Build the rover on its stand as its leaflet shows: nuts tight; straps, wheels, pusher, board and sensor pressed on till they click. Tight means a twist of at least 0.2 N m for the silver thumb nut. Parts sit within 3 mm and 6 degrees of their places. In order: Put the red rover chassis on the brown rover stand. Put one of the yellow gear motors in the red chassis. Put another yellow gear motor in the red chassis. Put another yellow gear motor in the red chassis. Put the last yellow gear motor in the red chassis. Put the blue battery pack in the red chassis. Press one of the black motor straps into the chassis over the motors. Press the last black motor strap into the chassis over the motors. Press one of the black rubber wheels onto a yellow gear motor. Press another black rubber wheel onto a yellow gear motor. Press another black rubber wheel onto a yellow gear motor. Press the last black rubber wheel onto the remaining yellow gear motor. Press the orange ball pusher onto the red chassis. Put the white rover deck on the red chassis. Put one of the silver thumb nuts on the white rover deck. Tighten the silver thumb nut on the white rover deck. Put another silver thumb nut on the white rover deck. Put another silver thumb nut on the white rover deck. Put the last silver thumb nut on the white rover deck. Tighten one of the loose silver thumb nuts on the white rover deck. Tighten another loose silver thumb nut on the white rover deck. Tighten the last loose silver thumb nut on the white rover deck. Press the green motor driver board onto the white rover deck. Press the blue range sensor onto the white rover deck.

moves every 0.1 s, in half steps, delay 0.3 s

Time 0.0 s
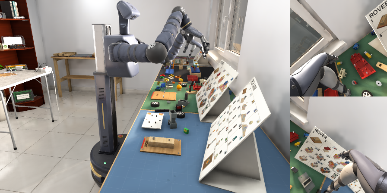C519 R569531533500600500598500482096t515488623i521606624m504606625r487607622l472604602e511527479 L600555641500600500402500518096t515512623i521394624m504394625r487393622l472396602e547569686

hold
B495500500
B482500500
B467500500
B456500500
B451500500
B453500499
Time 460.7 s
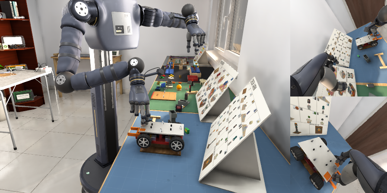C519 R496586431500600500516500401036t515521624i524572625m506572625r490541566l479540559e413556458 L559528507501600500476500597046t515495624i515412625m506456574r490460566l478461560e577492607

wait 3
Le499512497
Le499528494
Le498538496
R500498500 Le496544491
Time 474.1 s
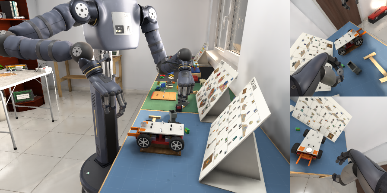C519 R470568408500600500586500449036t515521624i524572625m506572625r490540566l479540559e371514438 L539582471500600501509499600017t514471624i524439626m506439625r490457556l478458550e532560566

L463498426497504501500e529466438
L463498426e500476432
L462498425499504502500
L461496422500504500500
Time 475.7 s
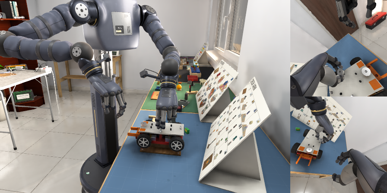C519 R470568408500600500586500449036t515521624i524572625m506572625r490540566l479540559e371514438 L513586419499600501519499598017t515471624i524439626m506439625r490457556l478458550e534535520

hold
hold
L500506500497500501500
L500512500e507498504
L501512503499500502500e509494501
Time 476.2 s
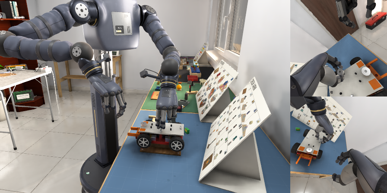C519 R470568407500600500586500449036t515521624i524572625m506572625r490540566l479540559e371514438 L513586419499600501518500598017t515471624i524439626m506439625r490457556l478458550e534535521

L502512501e507494500
L500512500e507494497
L500510500e504494498
L500506500e503496499
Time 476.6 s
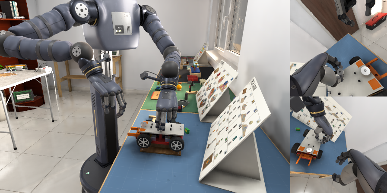C519 R470568407500600500586500449036t515521624i524572625m506572625r490540566l479540559e371514438 L513589419498600499519501598017t515471624i524439626m506439625r490457556l478458550e535535521

hold
L502502501
hold
hold
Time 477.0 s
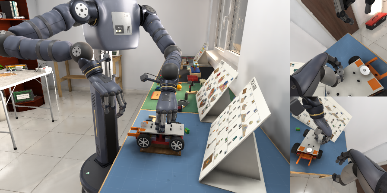C519 R470568408500600500586500449036t515521624i524572625m506572625r490540566l479540559e371514438 L513590419498600499518501598017t515471624i524439626m506440625r490457556l478458550e536534520

hold
hold
Lt503485496i497510496m500505498
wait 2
Lt501492498i499505498m500503499
Lt499500500i501500500m500501500
Lt500502500i501499500m500499500e506494499
Lt500503500i500498500m500497500
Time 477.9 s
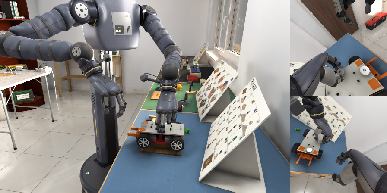C519 R470568408500600500586500449036t515521624i524572625m506572625r490540566l479540559e371514438 L513590419498600499519501598017t515471624i523439625m506440625r490457556l478458550e536534520

Lt500504500i500497500m500496500
Lt500507500i500490500m500491500r500501502l500501501
Lt500505500i500489500m500491500r500501504l500501503
Li499493500l501502506
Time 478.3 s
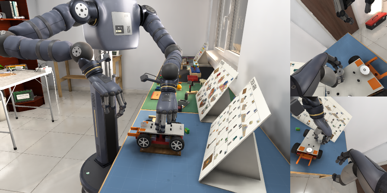C519 R470568407500600500586500449036t515521624i524572625m506572625r490540566l479540559e371514438 L513590419498600499518501598021t515473624i524437626m506438625r490457556l478458550e536533520

Lr500501506l500500504
Li500501500l500501502
Lr500501505l500500502
Lr500500502e507492497
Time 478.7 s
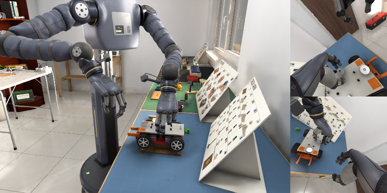C519 R470568408500600500586500449036t515521624i524572625m506572625r490540566l479540559e371514438 L514590419498600499518501598037t515479624i524426626m506428625r490458559l478460554e536533520

L500492500r500500502
L502480501m501500500l500500502e515486498
L499474502e518482497
L500474500e518480497
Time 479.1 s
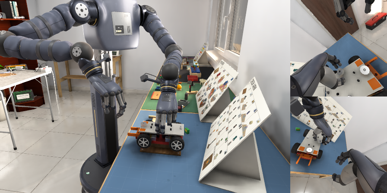C519 R470568408500600500586500449036t515521624i524572625m506572625r490540566l479540559e371514438 L513590419498600499519501598037t514479624i524427626m506427625r490460565l478460557e537532520

L500482500e511486497
L500490500
Ll501501501
hold
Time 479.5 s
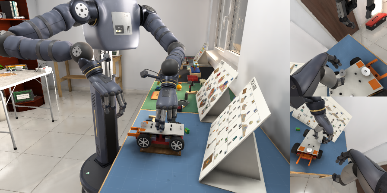C519 R470568408500600500586500449036t515521624i524572625m506572625r490540566l479540559e371514438 L513585419498600499519501598037t515479624i524427626m507428625r490460566l478460559e540529520

hold
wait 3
L509486515500498500500t500501500i500499500m500499500
L519476535
L533482558500498500500
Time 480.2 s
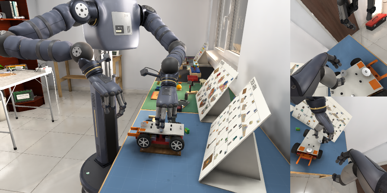C519 R470568407500600500586500449036t515521624i524572625m506572625r490540566l479540559e371514438 L513584419498600499518501598037t515479624i524427626m507428625r490460566l479461560e541528519

L542492577500496500500
L545498587501496498500
L547500588503496499500e556506581
L545500587502496501500e551500581
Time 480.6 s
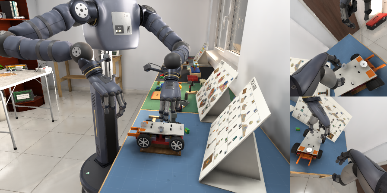C519 R470568407500600500586500449036t515521624i524572625m506572625r490540566l479540559e371514438 L520581431498600499516501599039t514480624i524426626m507427625r490460566l479461560e551530531

L545500587502496501500
L547500588503496499500
L547500588503496499500
L547500585500496500500
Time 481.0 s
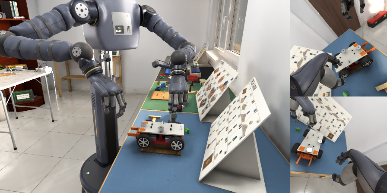C519 R470568407500600500586500449036t515521624i524572625m506572625r490540566l479540559e371514438 L530580450499600499513501599039t514480624i524426626m507427625r490460566l479461560e562531549

L547500585500496500500
L547500585503496499500
L544500581503496499500
L535500566
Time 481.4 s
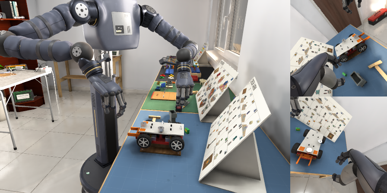C519 R470568408500600500586500449036t515521624i524572625m506572625r490540566l479540559e371514438 L540580469500600499510501600039t514480624i524426626m507427625r490460566l479461560e569529569

L525500548500498500500e510476548
L513500524
hold
L500500500
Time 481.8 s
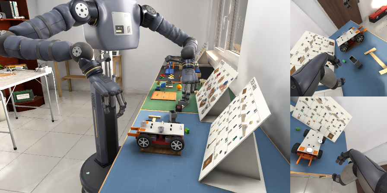C519 R470568408500600500586500449036t515521624i524572625m506572625r490540566l479540559e371514438 L548580482500600500508500600039t514480624i524426626m507427625r490460566l479461560e571526582

hold
hold
Le486524503
Le470548507
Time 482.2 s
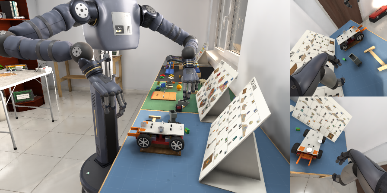C519 R470568407500600500586500449036t515521624i524572625m506572625r490540566l479540559e371514438 L549580484500600500507500600039t514480624i524426626m507427625r490460566l479461560e572524585

Le460558508
Le457556504
L500500500e452558501
Le447558498
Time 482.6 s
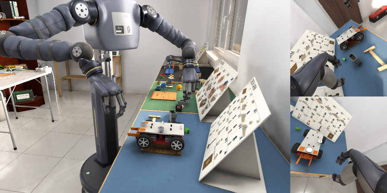C519 R470568408500600500586500449036t515521624i524572625m506572625r490540566l479540559e371514438 L549580484500600500507500600039t514480624i524426626m507427625r490460566l479461560e569529586

Le443558493
Le439556488
Le435554484
Le431552479
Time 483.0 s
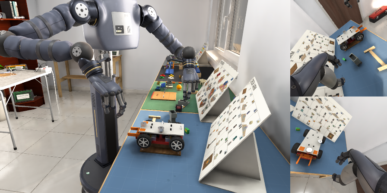C519 R470568408500600500586500449036t515521624i524572625m506572625r490540566l479540559e371514438 L549580484500600500507500600039t514480624i524426626m507427625r490460566l479461560e556544587

Le428548472
Le426544468
Le428536465
hold
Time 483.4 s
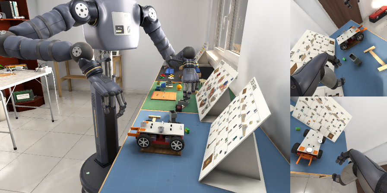C519 R470568408500600500586500449036t515521624i524572625m506572625r490540566l479540559e371514438 L549580484500600500507500600039t514480624i524426626m507427625r490460566l479461560e541556582

Le485506491
hold
hold
hold
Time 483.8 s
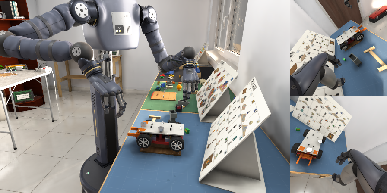C519 R470568407500600500586500449036t515521624i524572625m506572625r490540566l479540559e371514438 L549580484500600500507500600039t514480624i524426626m507427625r490460566l479461560e531560578

L509500524500498500500
L519500554500496500500
L529500579500496500500
L536500595500494500500
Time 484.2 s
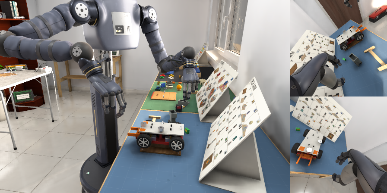C519 R470568407500600500586500449036t515521624i524572625m506572625r490540566l479540559e371514438 L549580485500600500507500600039t514480624i524426626m507427625r490460566l479461560e530561578

L536500602500492500500e490484590
L534500601500490500500e483480588
L533500600502490501500e482474587
L533500603502490501500e478470585
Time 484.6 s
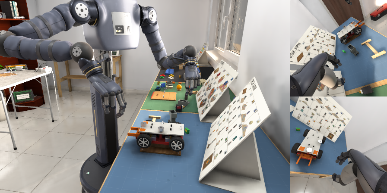C519 R470568408500600500586500449036t515521624i524572625m506572625r490540566l479540559e371514438 L556580503500600500503500600039t514480624i524426626m507427625r490460566l479461560e531559593

L533500603500488500500e471468581
L533500603500486500500e467468573
L533500603502486501500e463468564
L532500601503486499500e458468557
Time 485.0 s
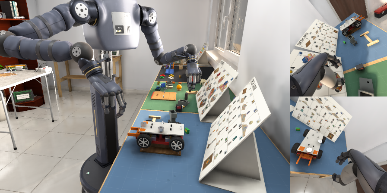C519 R470568408500600500586500449036t515521624i524572625m506572625r490540566l479540559e371514438 L564580528500600499493501600039t514480624i524426626m507427625r490460566l479461560e524552617

L532500601503484499500e456470548
L532500601500482500500e456474541
L532500601500482500500e457478535
L531502603502482501500e462480528
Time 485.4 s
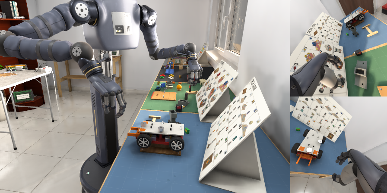C519 R470568408500600500586500449036t515521624i524572625m506572625r490540566l479540559e371514438 L570580548500600500484500599039t514480624i524426626m507427625r490460566l479461560e518546627

L531502603502482501500
L531500603502480501500
L531498603501480498500
L529500602501480498500
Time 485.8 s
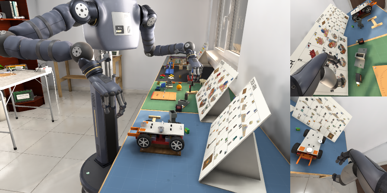C519 R470568408500600500586500449036t515521624i524572625m506572625r490540566l479540559e371514438 L577580570500600500470500595039t514480624i524426626m507427625r490460566l479461560e508541635

L529500602502478501500
L529500602502478501500
L529500602500478500500
L529500602500478500500
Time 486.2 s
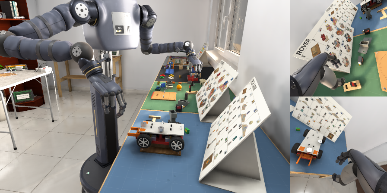C519 R470568408500600500586500449036t515521624i524572625m506572625r490540566l479540559e371514438 L584580593500600500456500590039t514480624i524426626m507427625r490460566l479461560e502538639

L531498603503480499500
L531498603503480499500
L529500602500478500500
L529500602500478500500
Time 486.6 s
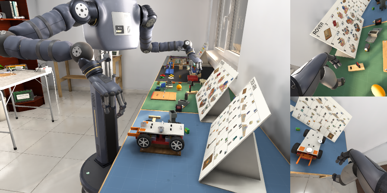C519 R470568408500600500586500449036t515521624i524572625m506572625r490540566l479540559e371514438 L591579616500600499441500581039t514480624i524426626m507427625r490460566l479461560e501535641

L528506599503480499500
L527516594503482499500
L521538569502486501500
L513556543
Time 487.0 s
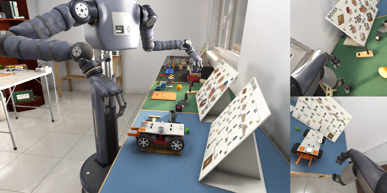C519 R470568408500600500586500449036t515521624i524572625m506572625r490540566l479540559e371514438 L597579638500600499429500571039t514480624i524426626m507427625r490460566l479461560e505533643

L505564522503498499500
L502562508
L499558502
L498554499
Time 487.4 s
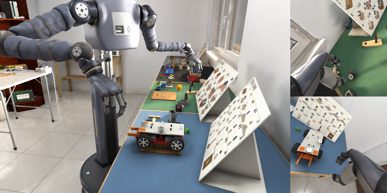C519 R470568408500600500586500449036t515521624i524572625m506572625r490540566l479540559e371514438 L601591652499600500424500565039t514480624i524426626m507427625r490460566l479461560e513533641

L498550499
L498544499
L500524500
hold
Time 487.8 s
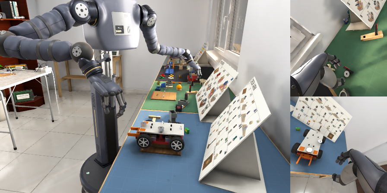C519 R470568408500600500586500449036t515521624i524572625m506572625r490540566l479540559e371514438 L601603652499600500424499565039t514480624i524426626m507427625r490460566l479461560e516537638

L500500500
L498500499
hold
hold
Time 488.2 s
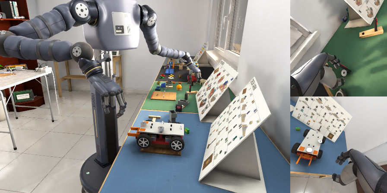C519 R470568408500600500586500449036t515521624i524572625m506572625r490540566l479540559e371514438 L601606652500600500424499565039t514480624i524426626m507427625r490460566l479461560e517538637

hold
hold
L500514500
L498528499498500499500
L498532499
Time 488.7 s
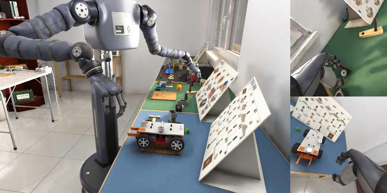C519 R470568408500600500586500449036t515521624i524572625m506572625r490540566l479540559e371514438 L601606652500600500424499565039t514480624i524426626m507427625r490460566l479461560e517538637

L500530500
L500518500
hold
hold
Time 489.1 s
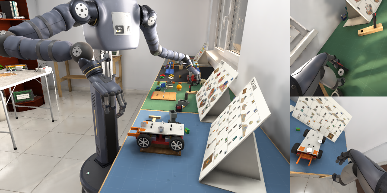C519 R470568408500600500586500449036t515521624i524572625m506572625r490540566l479540559e371514438 L601612652500600500424500564039t514480624i524426626m507427625r490460566l479461560e520539634

Lt501500500
L499502502t501495500i500505500m500504500
Li500506500m500505500
Li500506500
Lt500495500i500506500m500505500
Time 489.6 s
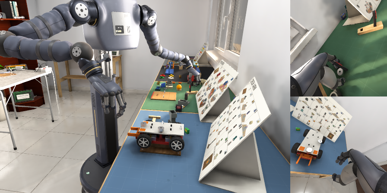C519 R470568408500600500586500449036t515521624i524572625m506572625r490540566l479540559e371514438 L601613652500600500424500564039t514480624i524426626m507427625r490460566l479461560e520539634

Lt500495500i500506500m500505500
Lt500494500i500506500m500505500
L502500501t500494500i500507500m500505500
L502496501t500493499i500507499m500505500
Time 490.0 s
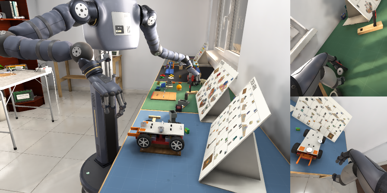C519 R470568408500600500586500449036t515521624i524572625m506572625r490540566l479540559e371514438 L601613652500600500424500564029t515477625i524434626m507433625r490460566l479461560e520539634

L505490503t500498499i499502499m500505500
L506474509t501497499i499503499m499500500
L509454512t501491498i499505499m499502499r500500499l500500499
L508438510t502485497i499507498m499504498r500500497l500500498
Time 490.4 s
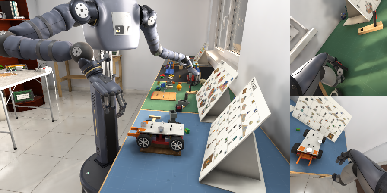C519 R470568408500600500586500449036t515521624i524572625m506572625r490540566l479540559e371514438 L601612652500600500424500565019t514473625i525440626m507439626r490460566l479461560e520539634

L506430506t502483496i498509497m500506497l501500497
L502434504i498510497m500507497r500500497
L500444500r500500497l501499497
L500468500
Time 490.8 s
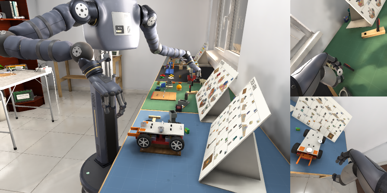C519 R470568408500600500586500449036t515521624i524572625m506572625r490540566l479540559e371514438 L603601654500600500424500565017t514472624i524440626m506439625r490460564l479461558e519536637

Lr500500497l500500498
Lr500500497l500500498
hold
Lr500499497l500499498
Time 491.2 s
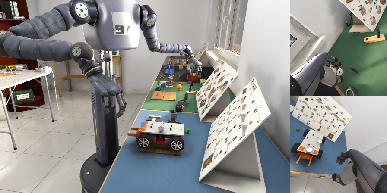C519 R470568408500600500586500449036t515521624i524572625m506572625r490540566l479540559e371514438 L603592655500600500424500564017t514472625i524440626m506440625r490460561l479461555e516533641

hold
hold
Lr499499499l500499499
hold
hold
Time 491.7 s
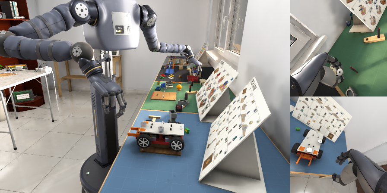C519 R470568408500600500586500449036t515521624i524572625m506572625r490540566l479540559e371514438 L603592655500600500424500565017t514472625i524440626m506440625r491459557l479460552e516533641

L494478482r500499499l500499499
L488458462500504500500
L480462436500506500500
L474478416500508500500e455506501
L473490411499510502500
L476494417499508502500
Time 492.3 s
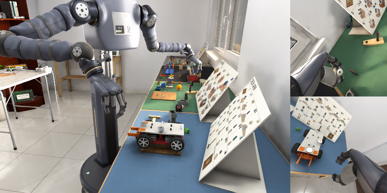C519 R470568408500600500586500449036t515521624i524572625m506572625r490540566l479540559e371514438 L602587651500600500424500565017t514472625i524440626m506440625r490458556l478458551e513533642

L476498420497508501500
L475500419497508501500
L475500419500508500500
L477498418500508500500
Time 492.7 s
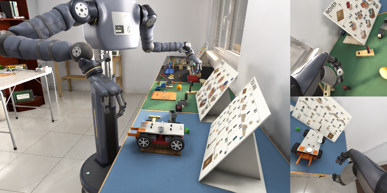C519 R470568408500600500586500449036t515521624i524572625m506572625r490540566l479540559e371514438 L595584630500600500429500570017t514472625i524441626m506440625r490458556l478458551e502536640

L477498418497508501500
L476498420497508501500
L476498420500508500500
L476498420500508500500
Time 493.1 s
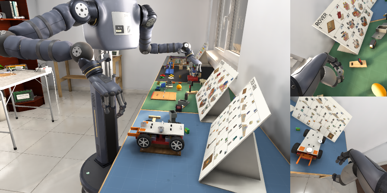C519 R470568408500600500586500449036t515521624i524572625m506572625r490540566l479540559e371514438 L591584615500600500433500574017t514472625i524441626m506440625r490458556l478458551e499537639

L475498419500508500500
L476498420498508499500
L476498420497508501500
L476498420499508502500
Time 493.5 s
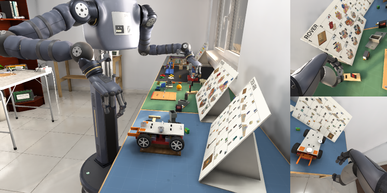C519 R470568408500600500586500449036t515521624i524572625m506572625r490540566l479540559e371514438 L585583597499600500437500578017t514472625i524441626m506440625r490458556l478458551e497540637

L476498420500508500500
L476498420500508500500
L475498419499508502500
L475498419500508500500e518528471
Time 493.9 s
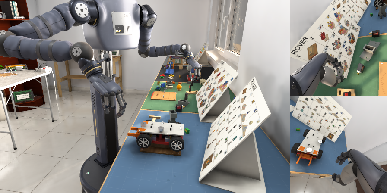C519 R470568408500600500586500449036t515521624i524572625m506572625r490540566l479540559e371514438 L579583577499600500443500582017t514472625i524441626m506440625r490458556l478458551e498544633

L476498420498508499500e518528467
L477498418497508501500e522526464
L476498420500510500500e524524461
L476500420500508500500
